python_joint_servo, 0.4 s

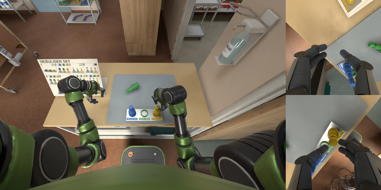R joints -17 -7 137 14 -93 163, 400 -100 993, -1 -1 -100, -78 -63 1, 26, tips 0 -22 144, 12 21 148, -12 21 148. L joints 21 2 126 37 -105 133, 453 292 991, -1 0 -100, 72 -70 0, 33, tips 0 26 145, 12 -25 147, -12 -25 146. Torso joints 663. Base. Head 0 60. Camera 99 1 1652, 50 0 -87, 0 -100 0
right.servo_j([-0.288, -0.127, 2.393, 0.242, -1.617, 2.840])
right.gripper.move(0.026)
right.move_thumb(0.000, -0.022, 0.144)
right.move_index(0.012, 0.021, 0.148)
right.move_middle(-0.012, 0.021, 0.148)
left.servo_j([0.359, 0.038, 2.205, 0.647, -1.840, 2.322])
left.gripper.move(0.033)
left.move_thumb(0.000, 0.026, 0.145)
left.move_index(0.012, -0.025, 0.147)
left.move_middle(-0.012, -0.025, 0.146)
torso.move(0.663)
base.move(0.000, 0.000, 0.000)
head.move(0.000, 1.050)

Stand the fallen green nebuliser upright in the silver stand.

right.servo_j([-0.292, -0.162, 2.445, 0.236, -1.648, 2.849])
right.gripper.move(0.066)
right.move_thumb(0.000, -0.042, 0.144)
right.move_index(0.012, 0.042, 0.147)
right.move_middle(-0.012, 0.042, 0.147)
left.gripper.move(0.034)
left.move_middle(-0.012, -0.025, 0.147)
head.move(-0.002, 1.050)
